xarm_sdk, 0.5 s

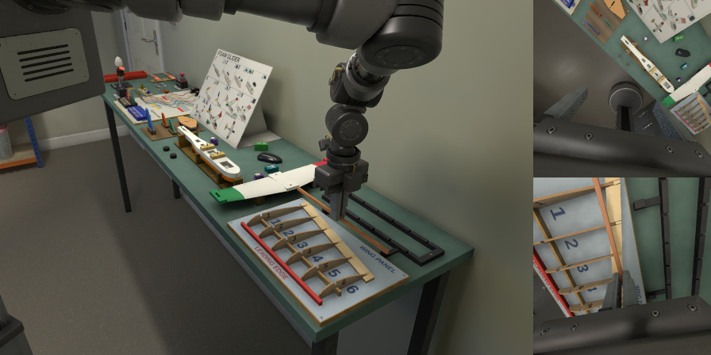R 447 -460 74, 0 -1 -100, 86 -51 1, 5. L 624 201 453, 0 0 -100, 0 -100 0, 110. Base. Camera -276 -668 548, 78 42 -46, 47 -88 0
right.set_servo_cartesian([446.5, -460.2, 73.7, 179.6, 0.2, 59.6])
right.set_gripper_position(36)
left.set_servo_cartesian([623.9, 200.9, 453.1, -180.0, 0.1, 0.0])
left.set_gripper_position(850)
base.move(0.0, 0.0, 0.0)

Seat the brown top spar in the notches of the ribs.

right.set_servo_cartesian([355.0, -406.0, 67.0, 179.8, 0.1, 59.6])
right.set_gripper_position(0)
left.set_servo_cartesian([624.1, 200.7, 453.1, -180.0, 0.1, 0.0])
base.move(-0.2, 0.0, 0.0)
